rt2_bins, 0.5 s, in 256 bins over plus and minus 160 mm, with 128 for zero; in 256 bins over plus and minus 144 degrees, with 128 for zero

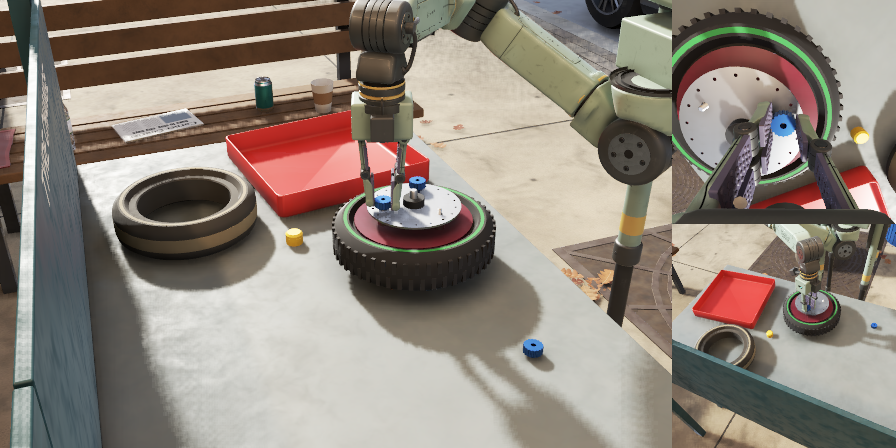R 666 -7 1010, 0 0 -100, 94 -35 0, 23. Camera 1036 962 1547, -25 -83 -49, -95 31 -4

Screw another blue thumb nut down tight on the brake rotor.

0 128 128 130 128 128 156 174
